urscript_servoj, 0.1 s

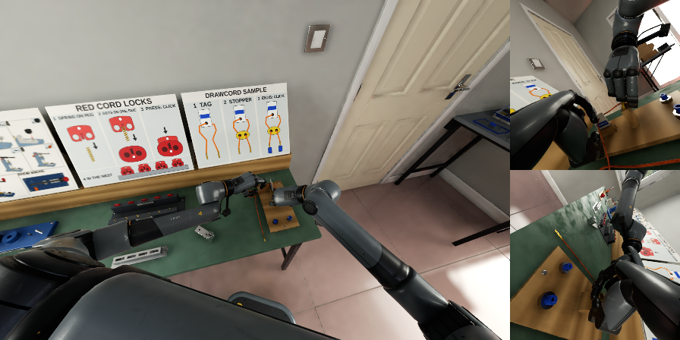R joints 21 32 -46 110 55 -53 -64, 501 18 849, 45 17 -88, -26 96 5, 0, tips 17 39 107, 24 51 109, 6 44 66, -13 40 59. L joints 7 53 -47 105 9 3 36, 530 110 861, 38 -45 -81, -61 54 -59, 5, tips 18 -31 108, 25 -61 109, 6 -43 75, -13 -40 67. Torso joints 702. Base. Head 15 49. Camera 126 20 1454, 64 17 -75, 26 -97 0
servoj([0.3650, 0.5638, -0.7986, 1.9176, 0.9570, -0.9267, -1.1083]) # right
rq_move(255) # right
set_thumb([0.017, 0.039, 0.107]) # right
set_index([0.024, 0.051, 0.109]) # right
set_middle([0.006, 0.044, 0.066]) # right
set_ring([-0.013, 0.040, 0.059]) # right
servoj([0.1193, 0.9263, -0.8209, 1.8344, 0.1553, 0.0504, 0.6324]) # left
rq_move(242) # left
set_thumb([0.018, -0.031, 0.108]) # left
set_index([0.025, -0.061, 0.109]) # left
set_middle([0.006, -0.043, 0.075]) # left
set_ring([-0.013, -0.040, 0.067]) # left
set_torso([0.702])
set_base([0.000, 0.000, 0.0000])
set_head([0.2598, 0.8497])

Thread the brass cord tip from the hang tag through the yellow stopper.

servoj([0.3412, 0.5815, -0.7975, 1.9493, 0.9476, -0.9250, -1.1029]) # right
set_thumb([0.018, 0.043, 0.105]) # right
set_index([0.024, 0.045, 0.105]) # right
set_middle([0.006, 0.044, 0.064]) # right
set_ring([-0.013, 0.041, 0.058]) # right
set_index([0.025, -0.062, 0.109]) # left
set_middle([0.006, -0.044, 0.074]) # left
set_base([0.000, 0.000, 0.0001])
